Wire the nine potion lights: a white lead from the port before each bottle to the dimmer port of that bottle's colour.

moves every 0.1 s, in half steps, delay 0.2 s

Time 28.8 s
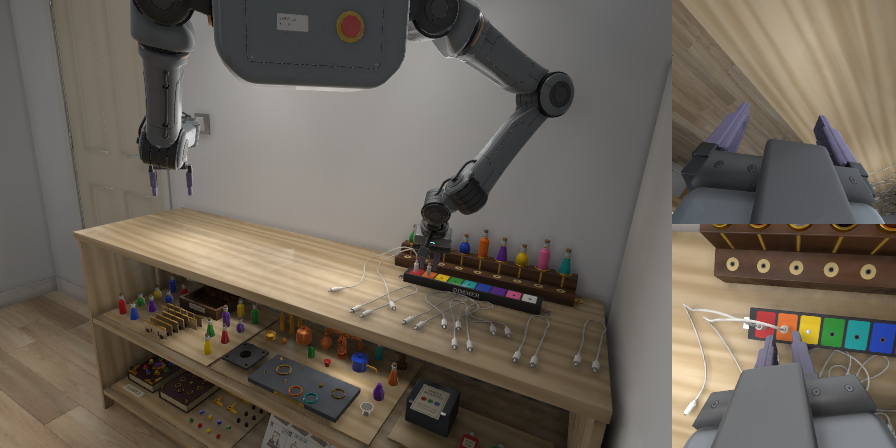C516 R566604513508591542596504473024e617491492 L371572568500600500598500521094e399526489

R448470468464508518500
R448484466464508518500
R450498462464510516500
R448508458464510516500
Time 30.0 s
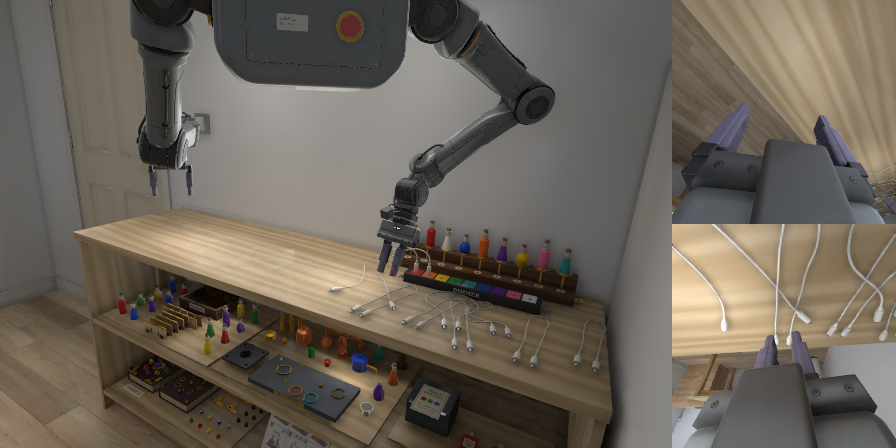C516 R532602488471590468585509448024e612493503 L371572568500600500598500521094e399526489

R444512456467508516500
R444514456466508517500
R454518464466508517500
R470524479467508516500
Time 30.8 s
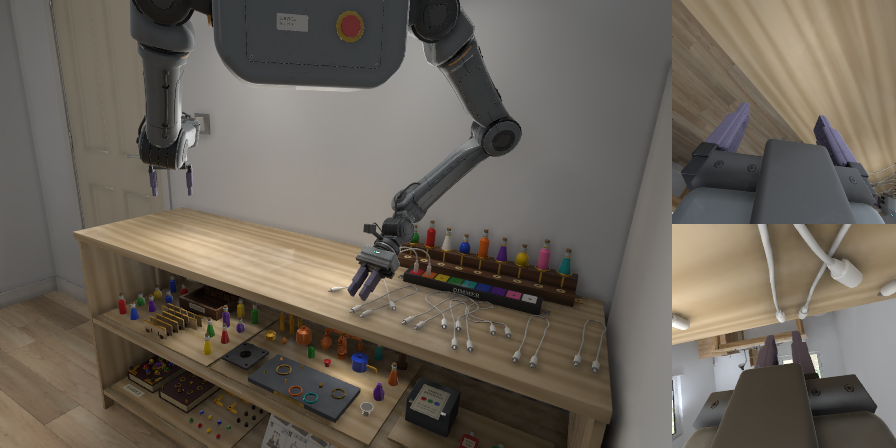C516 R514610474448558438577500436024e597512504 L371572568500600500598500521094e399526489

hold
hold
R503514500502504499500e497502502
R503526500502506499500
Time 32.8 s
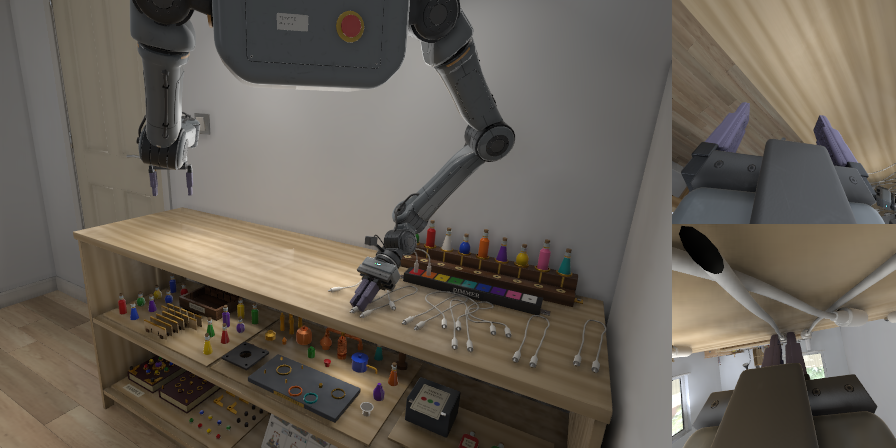C516 R514618474446558439575500433010e593515504 L371572568500600500598500521094e399525489

R552450534534492483500
R562454542533492481500
R563458543532492482500
R564462541533492484500
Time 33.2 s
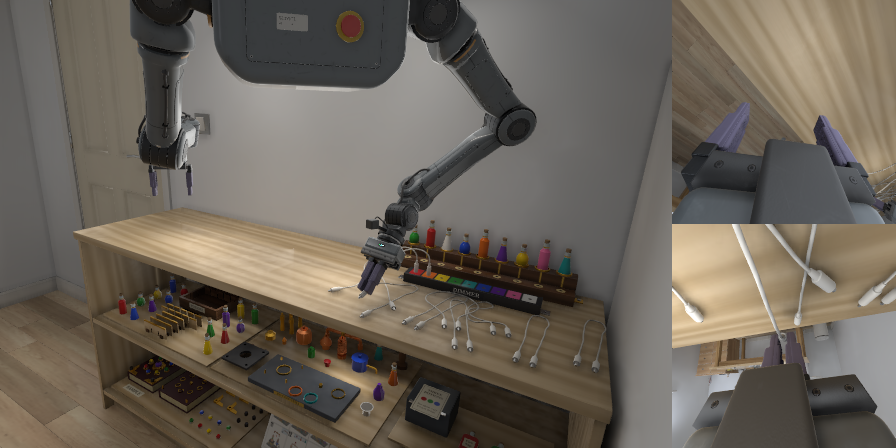C516 R521607478457577452579506439010e605504503 L371572568500600500598500521094e399525489

R566464541533492484500
R568468540532492482500
R568472543533490481500
R568478543533490481500
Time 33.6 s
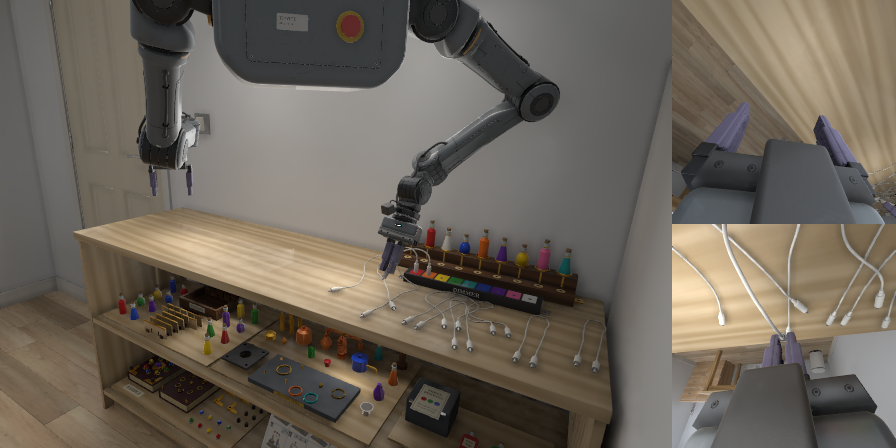C516 R535598487471591471583509445010e615489501 L371572568500600500598500521094e399525489

R569484544533492481500
R570490543534492483500
R570494543534492483500
R568496540534492483500
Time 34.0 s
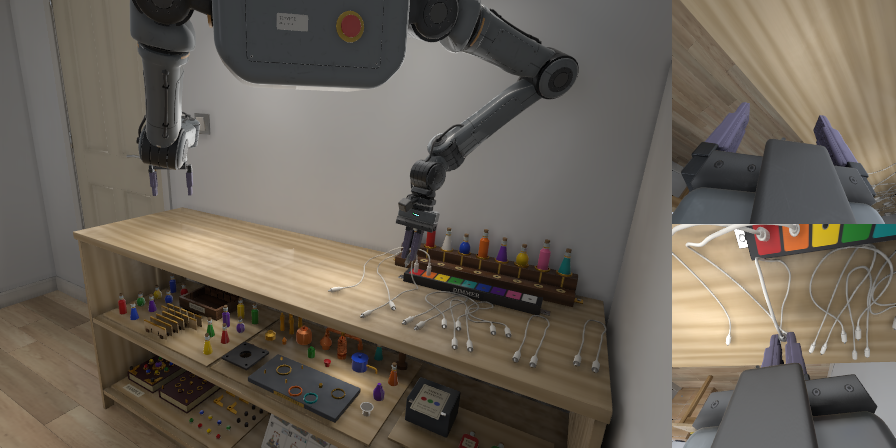C516 R550593497486599494588509454010e621476498 L371572568500600500598500521094e399525489

R562502539533492484500
R561516537532492482500
R556530534533492481500
R545540525536490482500
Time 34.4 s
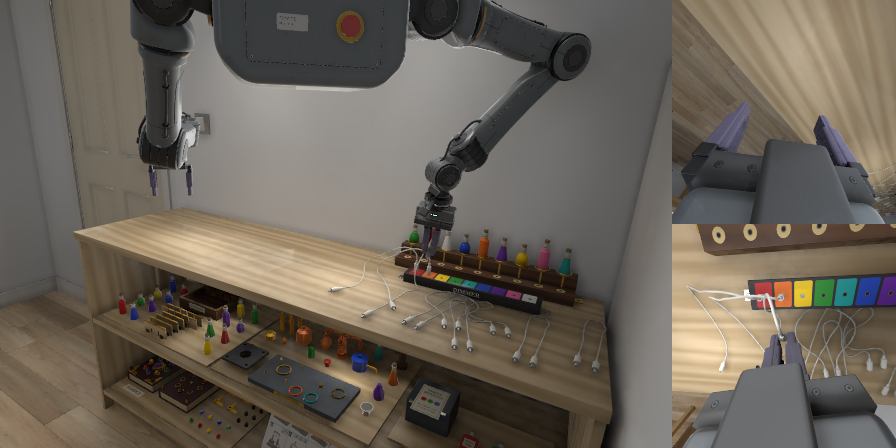C516 R565592506499598518592508462010e624469495 L371572568500600500598500521094e399525489

R533546516536490482500e477588485
R516546506534492483500
R501542502533492484500
R497526495521496488500
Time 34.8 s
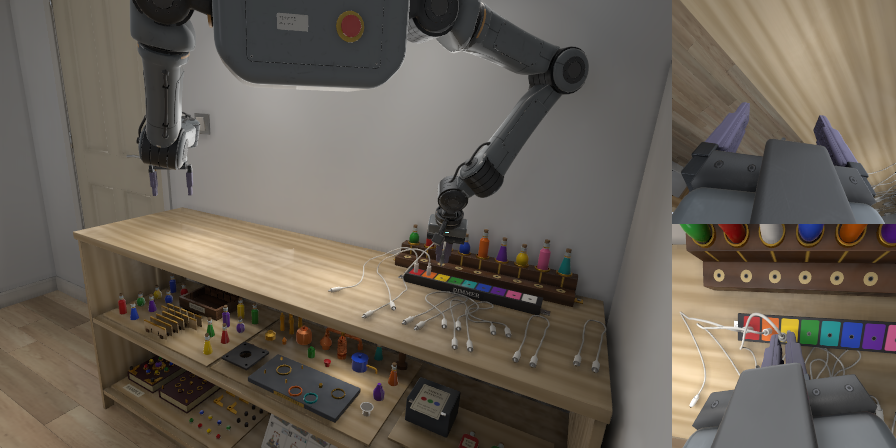C516 R576600511510590542595504470010e621480492 L371572568500600500598500521094e399525489

hold
R498502501
hold
hold
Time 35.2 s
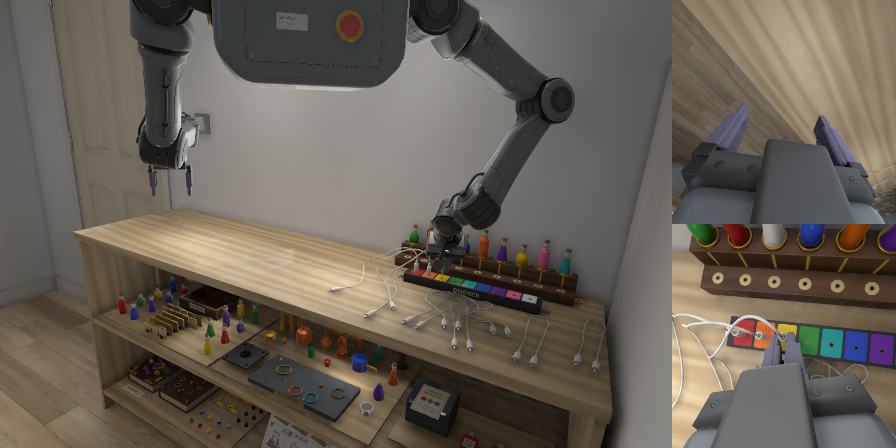C516 R576605512516581556596499474010e615495488 L371572568500600500598500521094e399525489

hold
R497508500
R497516500
R499518498
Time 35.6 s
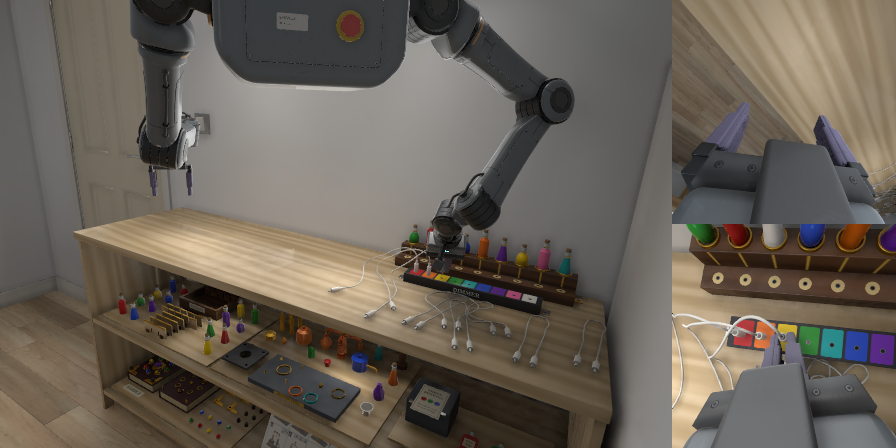C516 R576606511516581556596500474010e615495488 L371572568500600500598500521094e399525489

R499516498
R498516497498498501500
R498516497
R497518495
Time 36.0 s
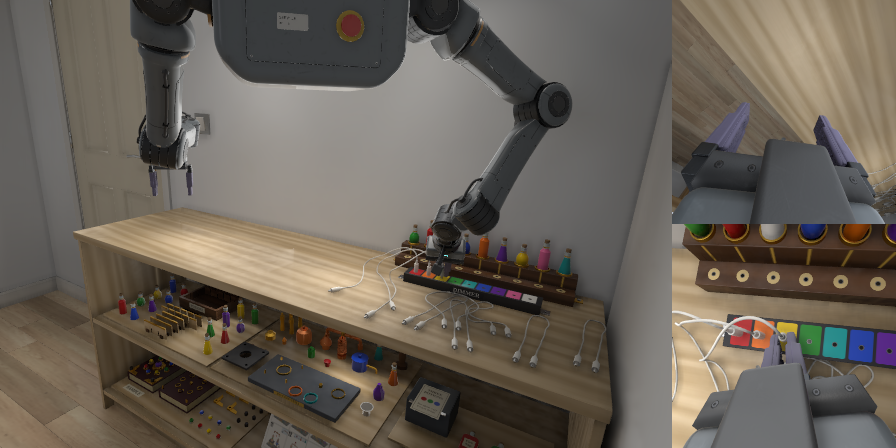C516 R576609511516581557596500473011e614498487 L371572568500600500598500521094e399525489

R497516495498500501500
R497514495
R497512495
R499506498
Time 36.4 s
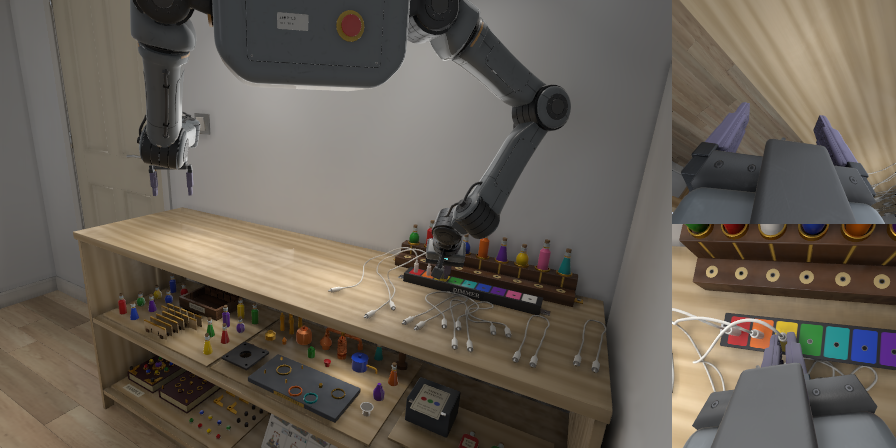C516 R576610511515580558597500474011e613499487 L371572568500600500598500521094e399525489

R498498501
hold
hold
R498498501500500500513
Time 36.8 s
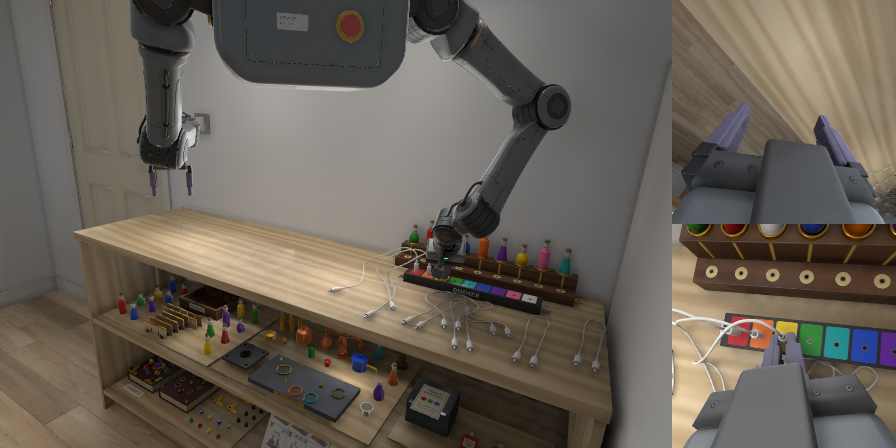C516 R576610511515581557597500474011e614498487 L371572568500600500598500521094e399525489

hold
hold
hold
R500498497498500501500
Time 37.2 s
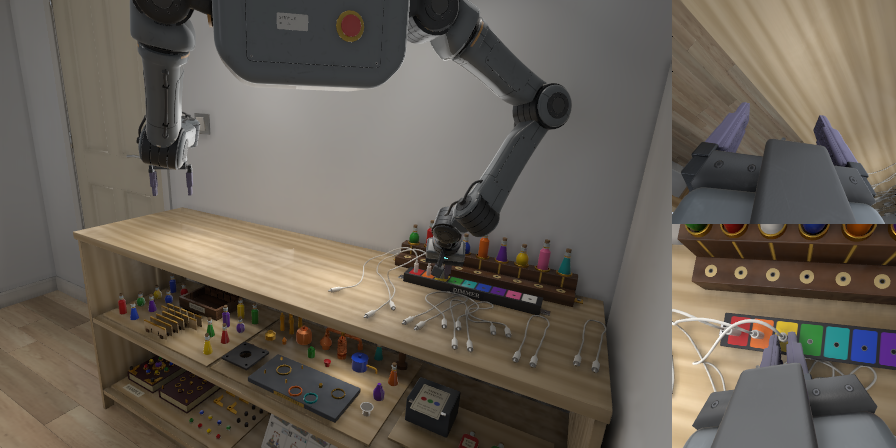C516 R576610512515581556597500474020e614498487 L371572568500600500598500521094e399525489

R499486491484500504500
R497472485471500508500
R498464484465500510500
R494462475463498510500
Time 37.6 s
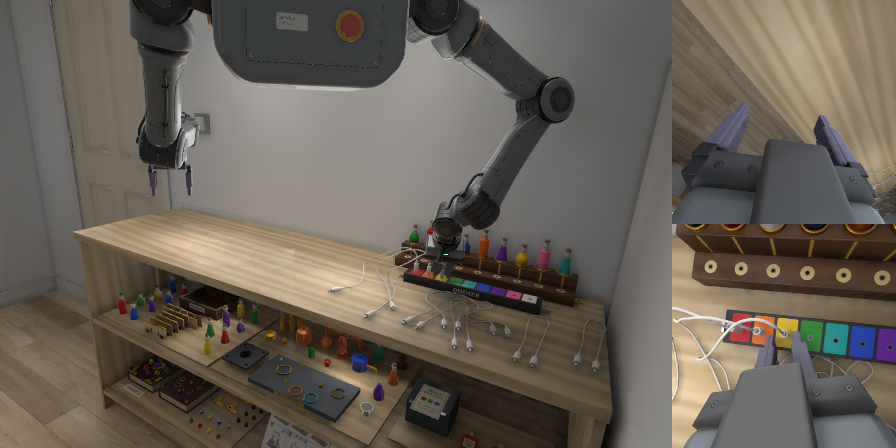C516 R575609510514584552597500474024e616494488 L371572568500600500598500521094e399525489

R493458470463498510500
R492460461463500510500
R492472454463500510500
R491486450461500511500
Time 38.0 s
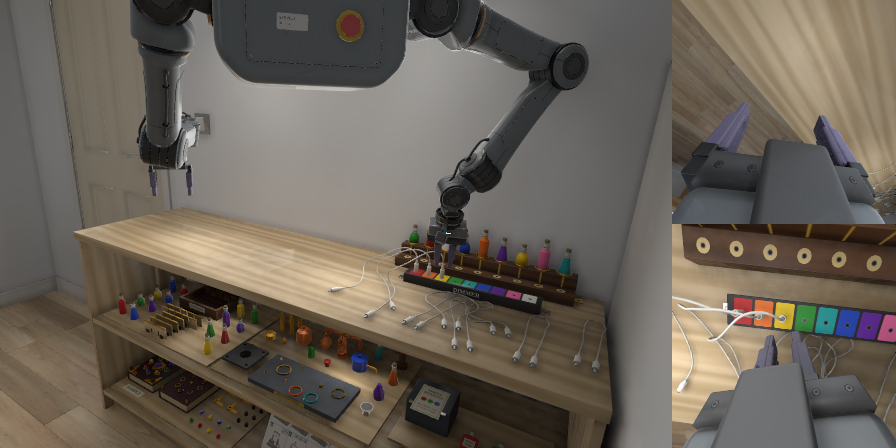C516 R574599504506597525597500474024e622475493 L371572568500600500598500521094e399525489

R493500449461500511500
R490508448463500510500
R490514445461500508500
R490518445461500508500
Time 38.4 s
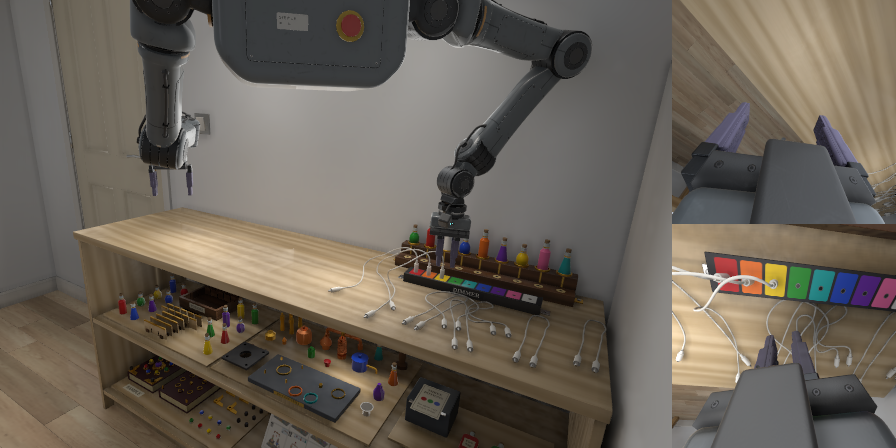C516 R572597494499600497597501474024e624468495 L371572568500600500598500521094e399525489

R486518443463500510500
R486518443463498510500
R486518443463498510500
R488518442463500510500
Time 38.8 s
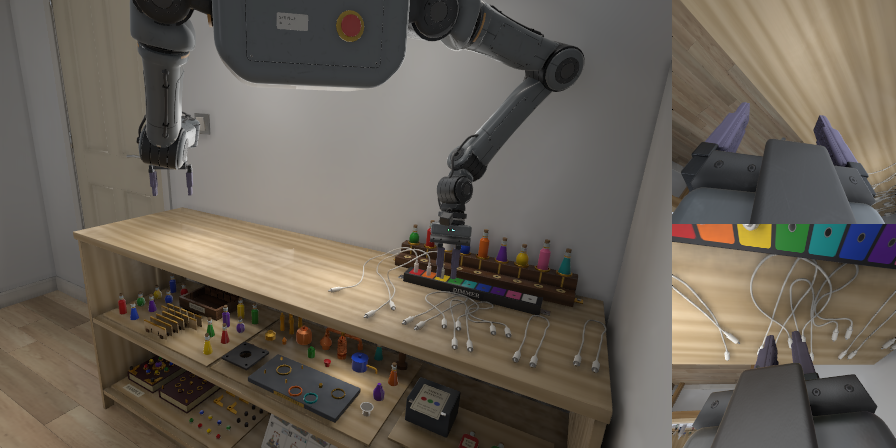C516 R570601481492595469597500474024e622474497 L371572568500600500598500521094e399525489

R488516442464500508500
R488514442464500508500
R488514445463500510500e472552515
R488516449464500511500
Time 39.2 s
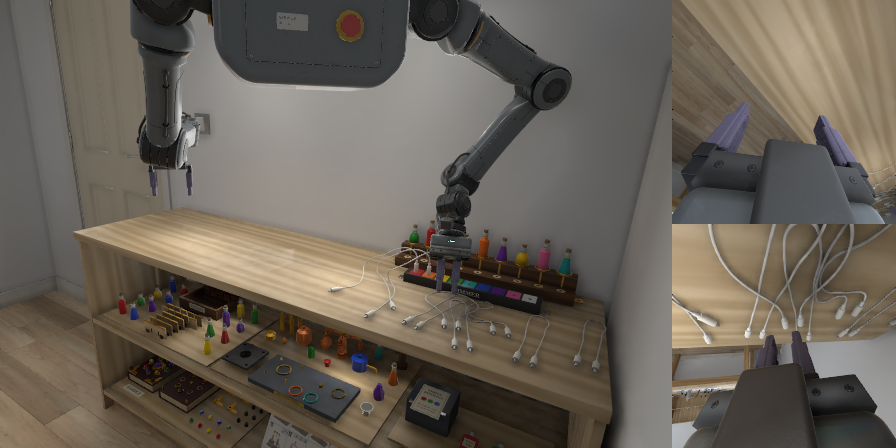C516 R567605469486582444597500475024e618484499 L371572568500600500598500521094e399525489

R493522466465500510500
R498524480466498507500
R497524495479498505500
R498520501494500502500
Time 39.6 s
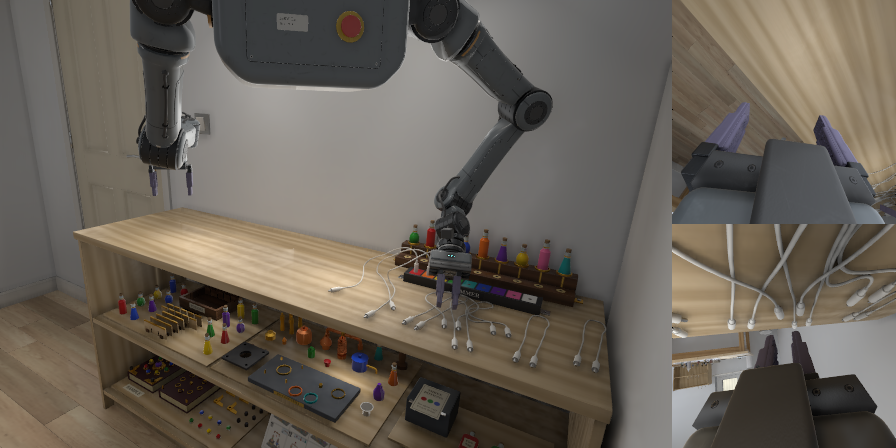C516 R565609459480562424597500475024e611497502 L371572568500600500598500521094e399526489

R503512498
R502504499
hold
hold
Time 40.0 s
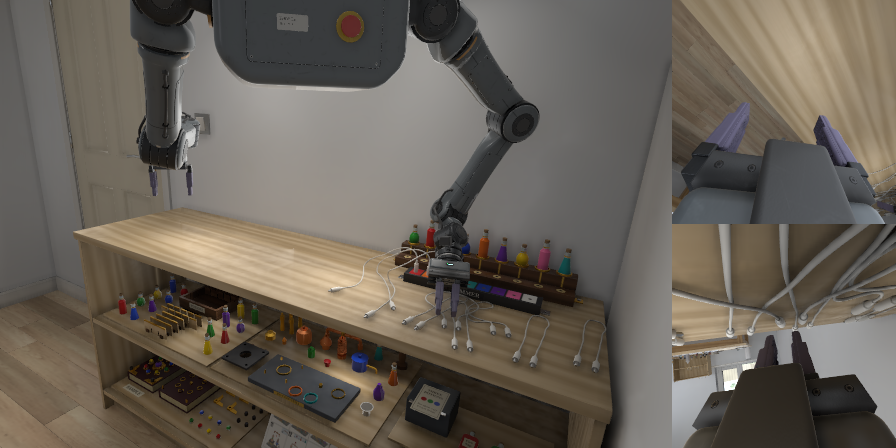C516 R565612459479557421597500475024e605504503 L371572568500600500598500521094e399526489

hold
R500510500500502500500
R500520503500504500500
R498522501
R500520500
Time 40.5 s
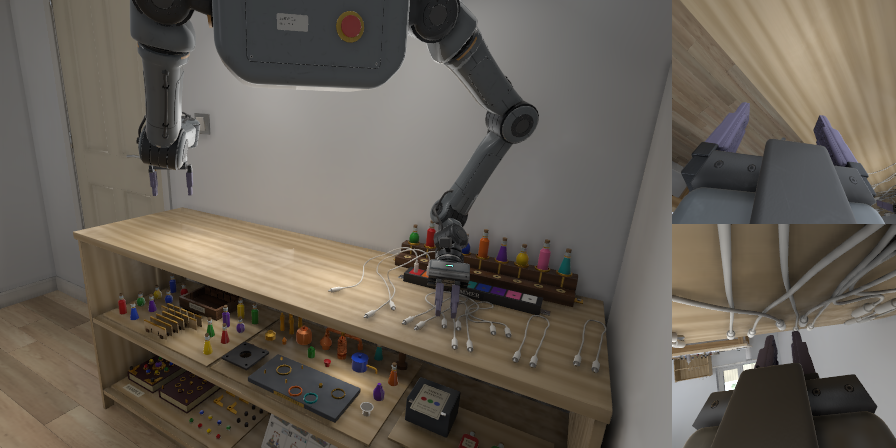C516 R565614459479557421597500474024e605504503 L371572568500600500598500521094e399526489

R500512500
R500504500
hold
hold
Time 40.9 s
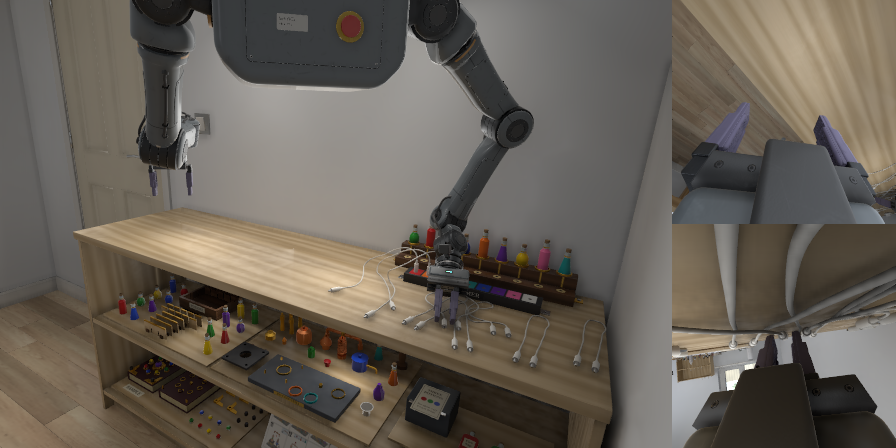C516 R565617459478557421596500473024e602507503 L371572568500600500598500521094e399526489

R500500500500500500477
hold
hold
hold
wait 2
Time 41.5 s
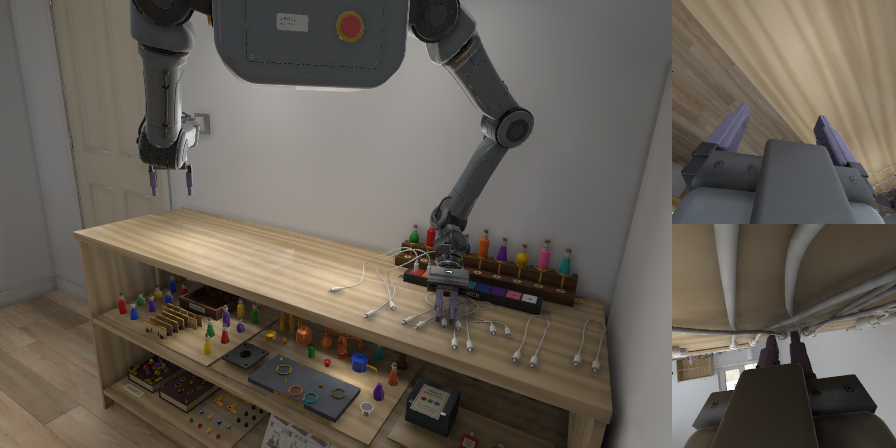C516 R565617459478557421596500473013e602507503 L371572568500600500598500521094e399526489

R500496500502500499500
R502478499515500494500
R504460502529500492500
R510450517535502490500
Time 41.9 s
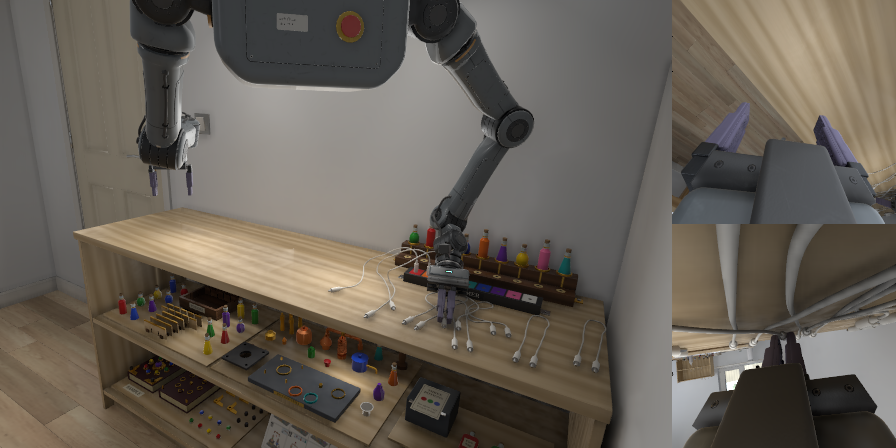C516 R565617459478558421596500473010e603507503 L371572568500600500598500521094e399526489

R512452538537502490500
R518454549537500490500
R520456552535500490500
R520460552535502490500
